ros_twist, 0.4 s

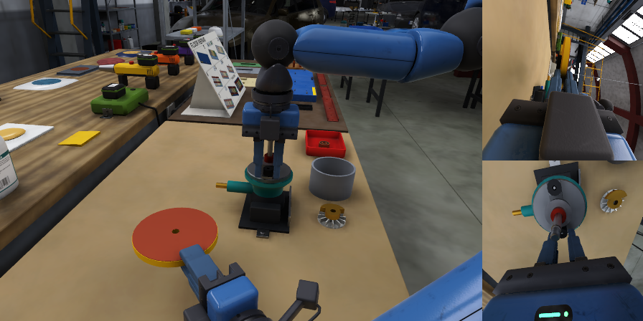R 501 -12 122, 0 0 -100, -96 -28 0, 24. L 523 230 95, 80 -59 0, 0 0 100, 10. Base. Camera 336 523 416, 34 -83 -44, -92 -39 1

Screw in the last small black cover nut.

right_twist: {linear: {x: -0.013, y: -0.010, z: 0.001}, angular: {x: 0.00, y: 0.00, z: 1.56}}
right_gripper: {position: 0.013}
left_twist: {linear: {x: 0.000, y: 0.000, z: 0.000}, angular: {x: 0.00, y: 0.00, z: 0.00}}
left_gripper: {position: 0.000}
cmd_vel: {linear: {x: 0.000, y: 0.000}, angular: {z: 0.000}}
